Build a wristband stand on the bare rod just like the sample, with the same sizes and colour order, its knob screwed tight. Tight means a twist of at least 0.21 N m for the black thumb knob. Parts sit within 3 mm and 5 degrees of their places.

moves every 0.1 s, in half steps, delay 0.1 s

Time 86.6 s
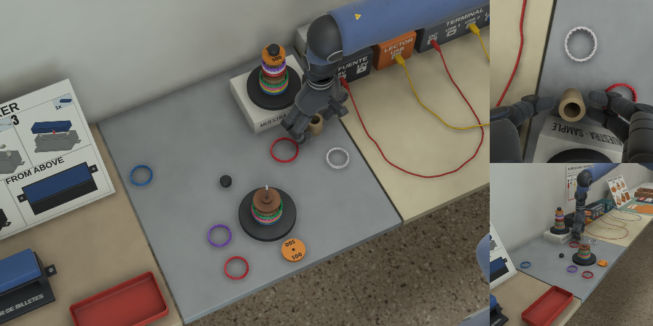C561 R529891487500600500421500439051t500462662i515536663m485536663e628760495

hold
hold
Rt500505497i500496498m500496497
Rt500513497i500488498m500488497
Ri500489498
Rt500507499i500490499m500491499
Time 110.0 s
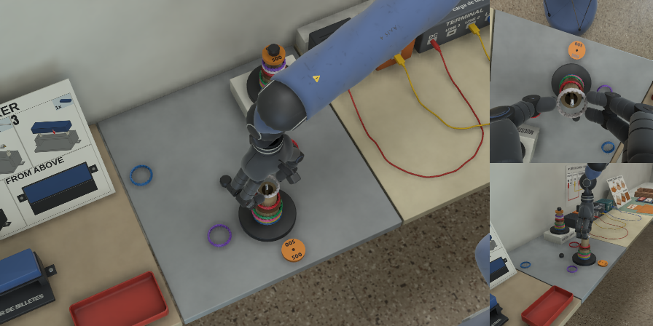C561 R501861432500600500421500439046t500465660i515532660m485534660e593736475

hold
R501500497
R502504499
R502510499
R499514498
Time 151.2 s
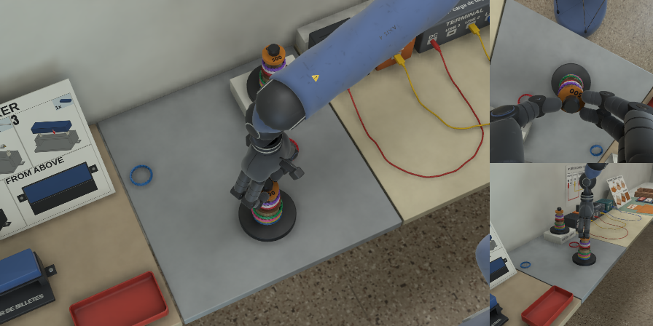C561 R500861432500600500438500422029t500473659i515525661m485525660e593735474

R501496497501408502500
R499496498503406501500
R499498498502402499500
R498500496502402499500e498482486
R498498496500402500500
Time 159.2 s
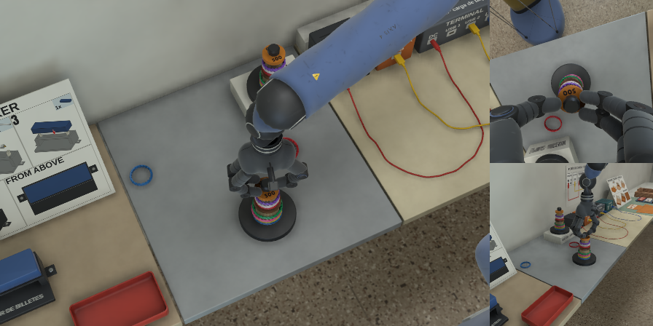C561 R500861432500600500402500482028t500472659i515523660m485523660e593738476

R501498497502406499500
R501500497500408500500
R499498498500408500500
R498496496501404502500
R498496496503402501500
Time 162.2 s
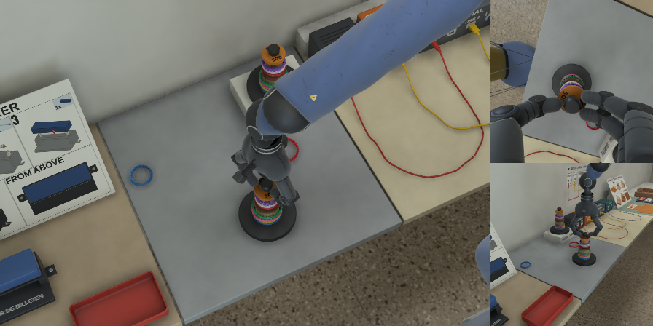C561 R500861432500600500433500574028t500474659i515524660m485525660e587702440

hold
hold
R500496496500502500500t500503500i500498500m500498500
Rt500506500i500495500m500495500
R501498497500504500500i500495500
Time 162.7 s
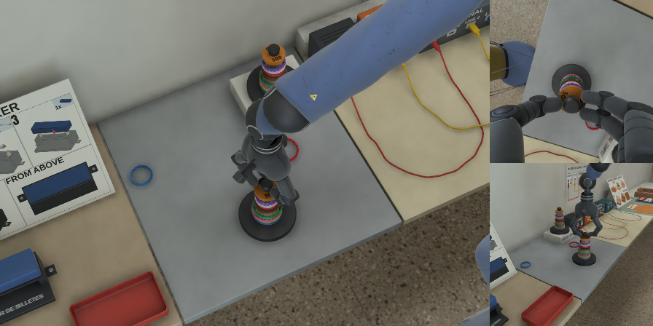C561 R500861432500600500433500574026t500475659i515523660m485524660e588702440

Rt500499500i500495500m500495500
Ri500494500m500495500
R498498496502504499500i500499500m500495500
R498498496502508499500t500503498i500499498m500499499
R500498496500518500500t500505498i500498498m500498498
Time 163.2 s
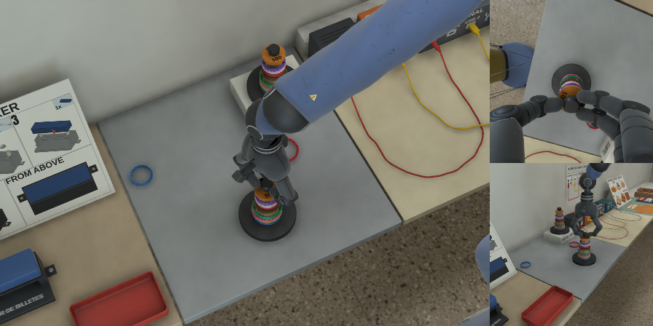C561 R500861432500600500436500577020t500475659i515518661m485518661e587702441

R500498496500550500500t500507497i500496497m500496497e517550572
R499498498500584500500t500504498i500497499m500497498e522574601
R500498500498600501500m500495498
R499496498500604500500t500503498i500497499
R501496497499604498500t500505498i500497499m500496498
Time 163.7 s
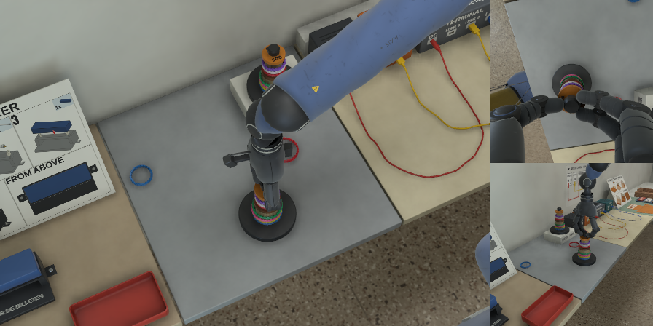C561 R500861432500600500492500600018t500477658i515517660m485518660e591713455

R499498498499602498500e503530530
R501498497500598500500t500506498i500495498m500495498
R501496497502598499500
R501498497500596500500e501528526
R501498497500598500500
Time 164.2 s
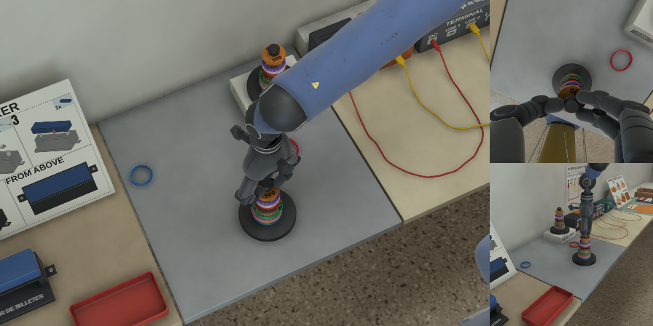C561 R500861432500600500575500567017t500477658i515517660m485518660e592720462

R501498497500600500500e502528523
R501498497499598498500
R501498497499598498500e501528521
R501498497500598500500
R503498496500600500500e501526521
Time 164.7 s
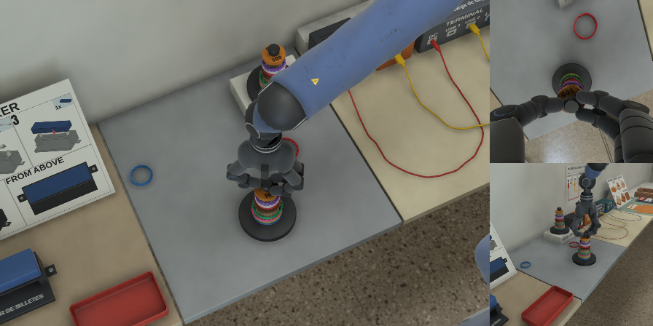C561 R500861432500600500598500483017t500477659i515516660m485518660e593727468

R501498497500600500500
R501498497500598500500
R501498497500598500500e502528519
R500498496499596498500
R500498496499592498500e500514509
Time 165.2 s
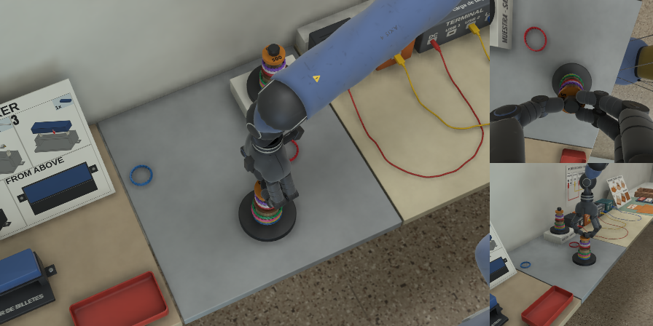C561 R500861432500600500546500411017t500477659i515516660m485518660e594734473

R500498496498590501500e502504504
R500496496500594500500
R500498496500598500500e501524515
R500498496500598500500
R500498496498598501500e501526515
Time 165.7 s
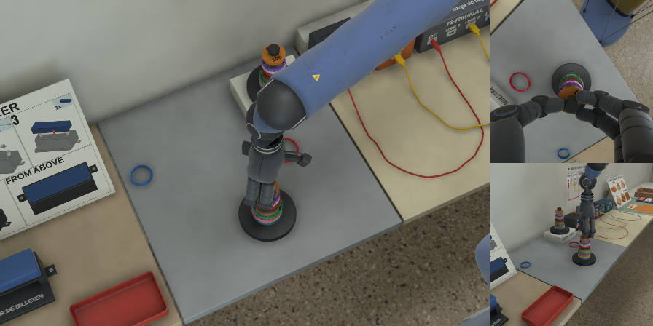C561 R500861432500600500462500407017t500477659i515516660m485518660e593737475

R501498497497598499500
R500498496499600498500
R498498496500598500500e497524512
R498498496500598500500
R499498498500596500500e500524513
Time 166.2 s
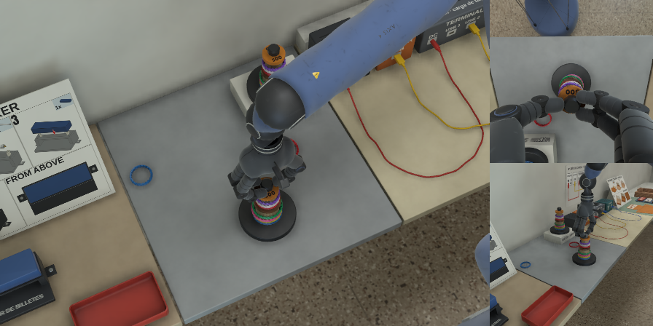C561 R500861432500600500404500473017t500478659i515517660m485518660e593743479

R499498498499600498500
R499498498500596500500e501522511
R499498498500566500500
R499496498500526500500
hold
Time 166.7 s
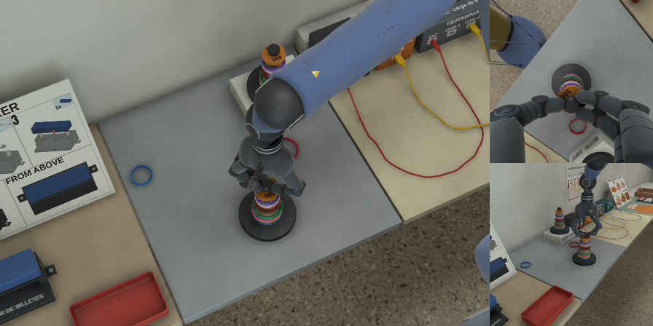C561 R500861432500600500411500545017t500478659i515517660m485518660e593748481

hold
Rt500504498i500498499m500497499e504492498
R499496498500496500500t500501500i500499500m500499500e502478490
R499496498500486500500t500499500i500501500m500501500e504466485
R501496497500472500500t500498500i500503500m500503500
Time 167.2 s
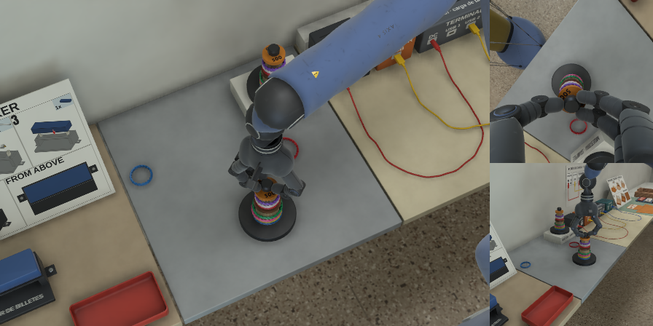C561 R500861432500600500410500544018t500477659i515517660m485518660e593746480

R501496497500444500500t500496500i500504500m500504500e504480489
R499498498501416502500t500496500i500504499m500504499
R499496498501404502500t500498500i500504500m500504500e504480489
R501498497502402499500i500504500
R500498496502404499500t500501500e500476487
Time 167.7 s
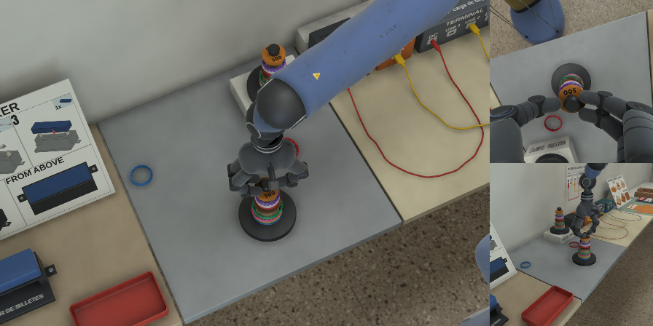C561 R500861432500600500402500481028t500473659i515523660m485523660e594739477

R501498497500406500500
R501496497500408500500e504494498
R501498497501408502500
R499498498501404502500
R499498498502404499500
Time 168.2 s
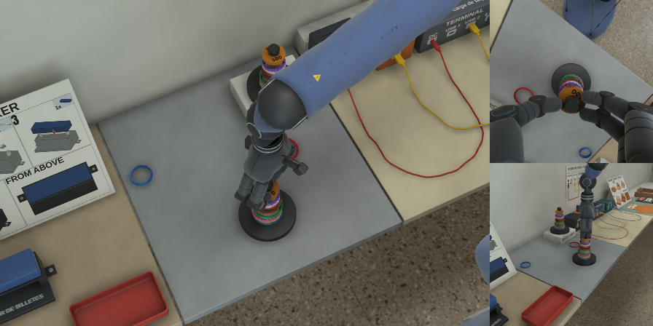C561 R500861432500600500451500413028t500474659i515525660m485524660e594735474

R498496496502402499500e497478484
R498498496502402499500
R500498496501404502500e499478485
R499498498501402502500
R499496498500402500500
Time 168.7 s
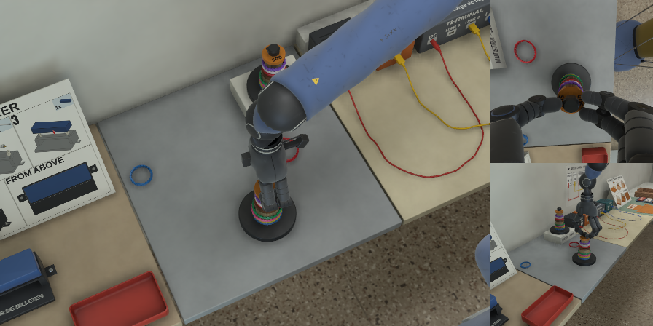C561 R500861432500600500538500407028t500474659i515525660m485524660e593729470

R499498498500404500500e498480481
R501498497501402502500
R500498496501402502500
R498496496503402501500e494476478
R498496496503400501500
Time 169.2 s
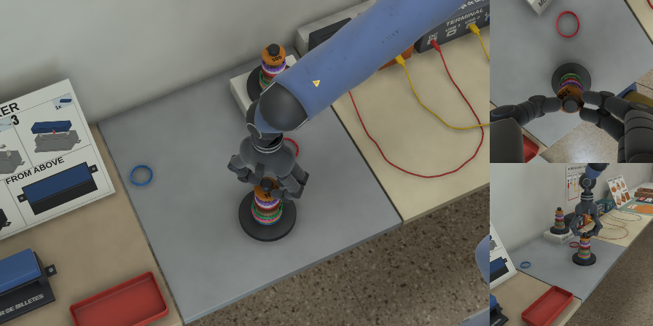C561 R500861432500600500596500473028t500474659i515525660m485524660e593723465

R500498496500400500500e496476478
R501498497500398500500
R499498498500398500500
R499498498501398502500e494476474
R498498496501398502500
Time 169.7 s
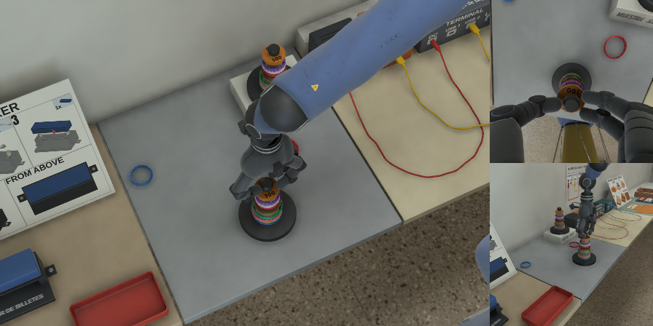C561 R500861432500600500580500561028t500474659i515525660m485524660e591716458

R500496496503398501500
R498496496502398499500
R499498498500398500500e492478470
R501498497500396500500
R501498497501398502500
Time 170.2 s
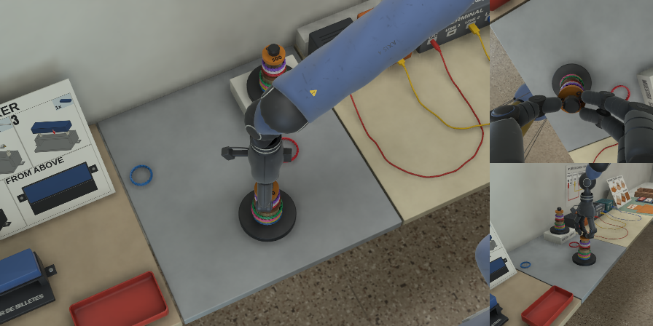C561 R500861432500600500497500600028t500474659i515525660m485524660e589709450

R500496496501400502500e491480471
R500498496500410500500
R501498497500448500500
R499498498500484500500
hold
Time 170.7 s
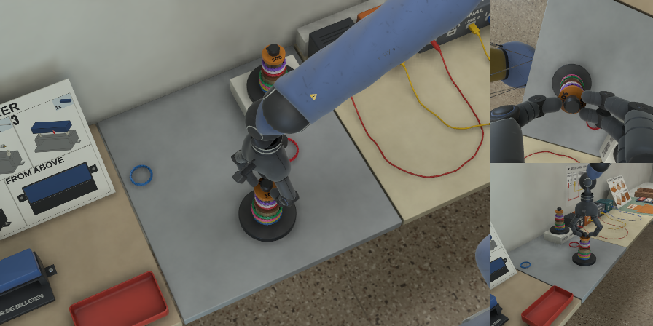C561 R500861432500600500434500575028t500474659i515525660m485524660e588704443

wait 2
Rt500503500i500498500m500498500
R500498496500502500500t500506500i500495500m500495500
Ri500495500
R499498498500504500500t500499500i500495500m500495500
Ri500495500m500499500
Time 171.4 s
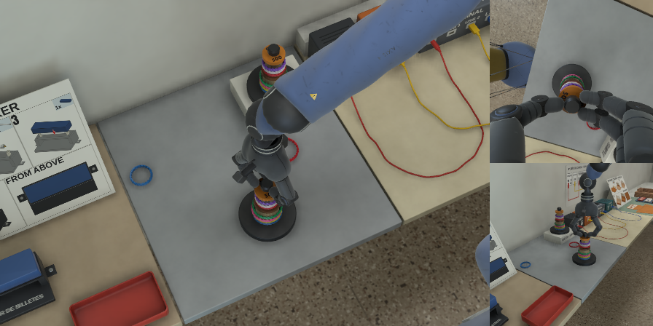C561 R500861432500600500434500575021t500478659i515521660m485521660e588704443

Ri500495500
R501498497502502499500i500498500m500501500
R500498496502506499500t500505497i500497498m500496498
R500498496500514500500t500509496i500495497m500493497
R501498497500526500500t500506497i500496497m500494497
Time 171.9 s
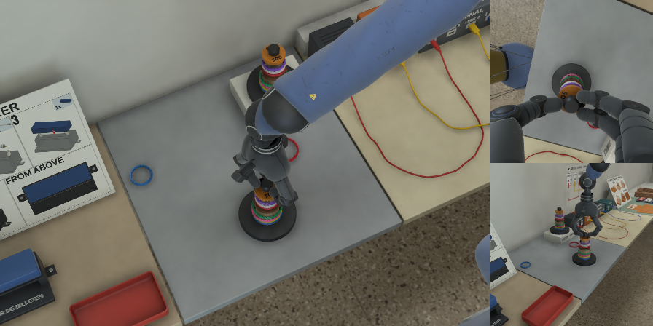C561 R500861432500600500437500578020t500476659i515517661m485520660e588704443

R499496498500556500500t500506498i500495498m500494498e514538553
R499496498500586500500t500508497i500493497m500493497
R500496500500600500500t500508496i500493496m500492496
R501496497500600500500t500510495i500492496m500491496
R501496497500600500500t500511494i500491495m500491495e506528535
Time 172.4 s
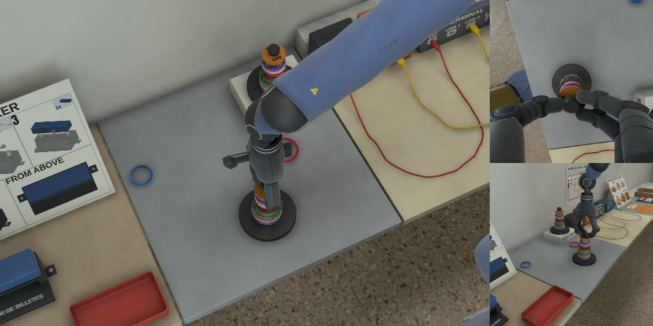C561 R500861432500600500489500599017t500478658i515516660m485518660e590711453

R502496499500600500500t500511494m500490495
R501496497500600500500t500513494i500489495m500489495
R501496497500598500500e504528527
R501496497500600500500
R503498496500598500500e502528523
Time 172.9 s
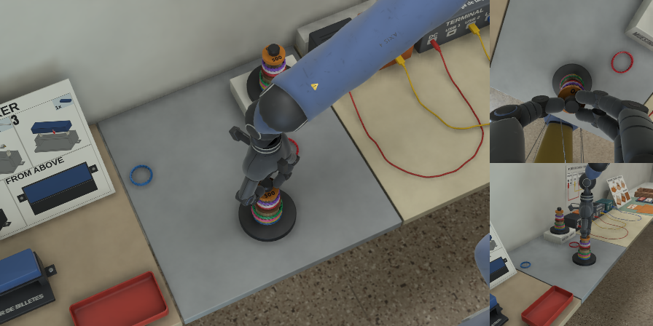C561 R500861432500600500572500569016t500478658i515515660m485517660e592718461

R503498496499598498500
R503500496499600498500e500528524
R503500496500598500500
R502500495500598500500
R502502495500598500500e500530522
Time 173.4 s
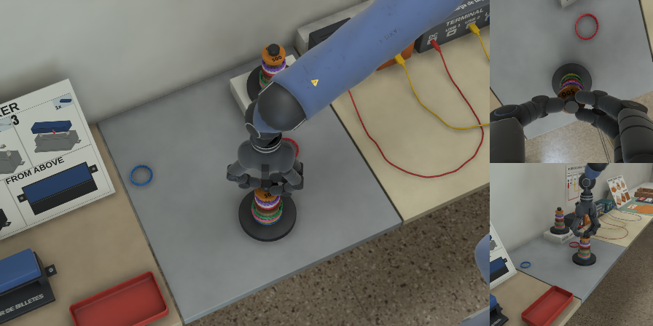C561 R500861432500600500599500485015t500478658i515515660m485517660e593725467

R502502495500596500500
R502500495499588498500
R500500496499560498500e497520512
hold
R500500496
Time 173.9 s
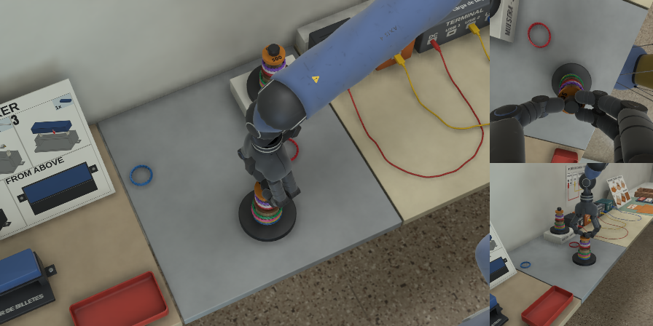C561 R500861432500600500560500420015t500478658i515515660m485517660e593731472

R500500496500500500500
R500500496500502500500
R500502496500528500500
R501502497500566500500e500520513
R501502497500592500500
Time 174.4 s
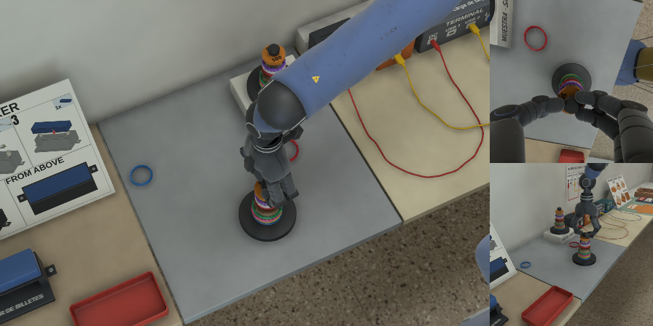C561 R500861432500600500552500414015t500478658i515515660m485517660e593732472

R501502497500600500500
R501502497499600498500e497528517
R500502496499600498500
R498502496500598500500e498526514
R499502498500590500500i500492496m500487494
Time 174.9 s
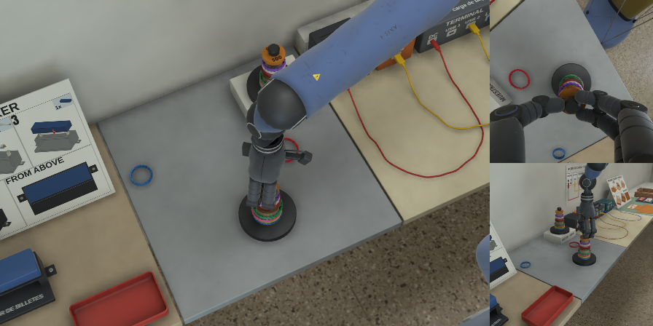C561 R501861432500600500468500405015t500479658i515515659m485518660e593738476

R499500498499580498500
R499502498499568498500e498520510
R497500499500556500500
R497498499500546500500
R500498500500538500500
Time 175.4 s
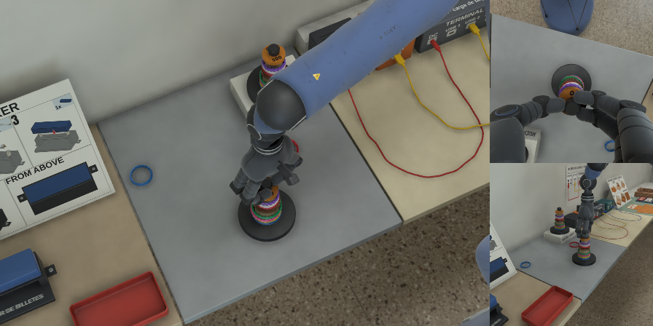C561 R500862432500600500416500446014t500479658i515512658m485519660e593743479

R502500499499524498500i500496498m500485493
R501498497500496500500
hold
R501498497500494500500
hold
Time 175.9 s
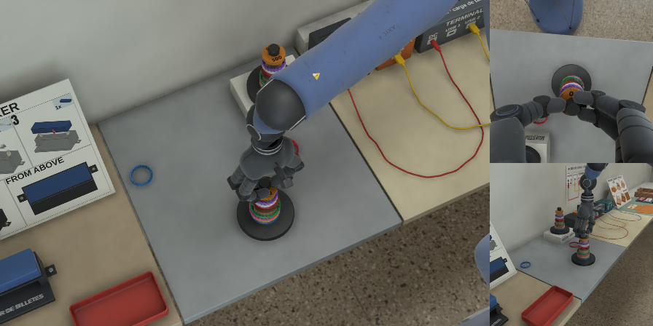C561 R500862432499600500410499457013t500480658i515512659m485520660e593744479

hold
R501500497500508500500
R500500496499514498500i500496498m500483492
R501500497499514498500
R499500498499514498500
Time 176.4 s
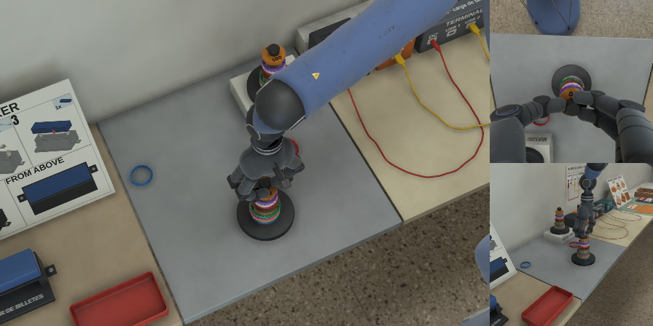C561 R500862432500600500408500462013t500480658i515511658m485520660e593744479

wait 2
Rt500508495i500498499m500487494
R499498498t500503499i500499500m500495499
Rt500499500i500501500m500500501
Rt500498500i500502500m500502500
Rt500497500i500504500m500503500
R500496500t500496500i500505500m500503499e501494497
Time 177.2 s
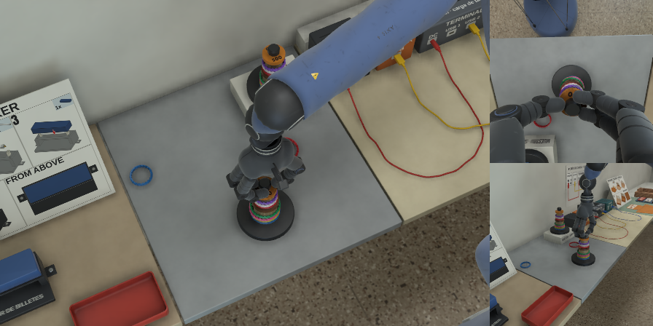C561 R500862432500600500406500466016t500478658i515511659m485522661e593745480

R499484498t500488501i500517500m500511499e507470486
R499464498t500485505i500526508m500520510e512448474
R500436496t500484511i500534513m500518514e520442473
R503412492t500490510i500518511m500510509e526446476
R512402483i500506505e532450478
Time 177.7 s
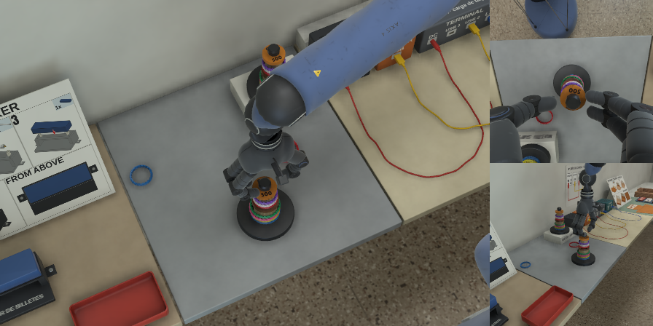C561 R500855432500600500406500467055t500462664i515538667m485541669e595735475

R524408471t500498502i500497501e534452479
R535426457t500498501m500499500e534450475
R540448450t500498501e536440465
R535468457t500500499e528454471
R524482471t500501499
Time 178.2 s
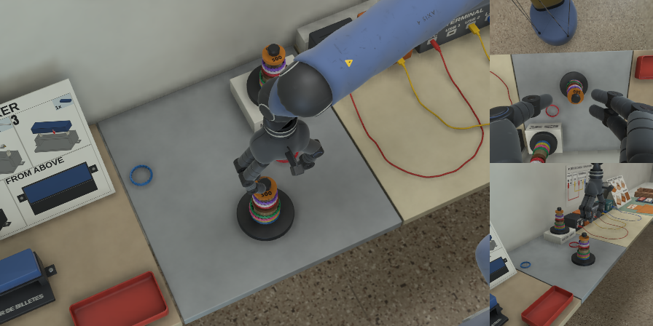C561 R507834424500600500406500467065t500456671i515543672m485543672e605720467

R510494489
R503498496
hold
hold
hold
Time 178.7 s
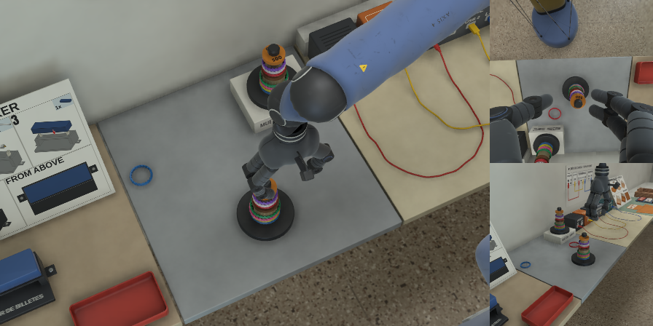C561 R510832421500600500406500467064t500457670i515543672m485543672e607717466

hold
hold
hold
hold
hold
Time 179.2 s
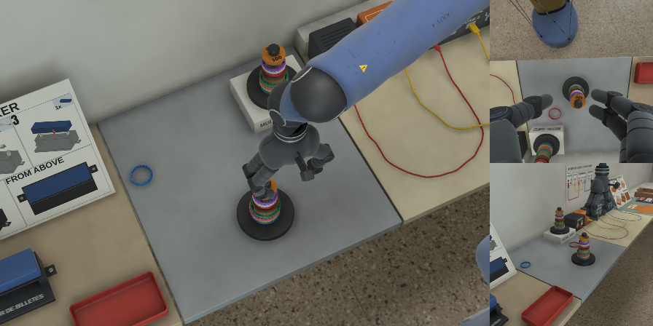C561 R510832421500600500406500467063t500457670i515543672m485543672e607717466

hold
hold
hold
hold
hold
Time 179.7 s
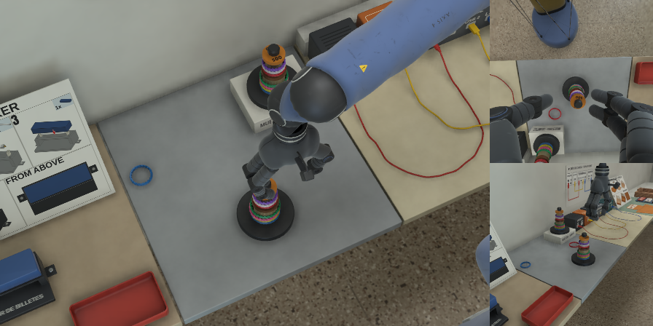C561 R510832421500600500406500467063t500457670i515543672m485543672e607717466

done
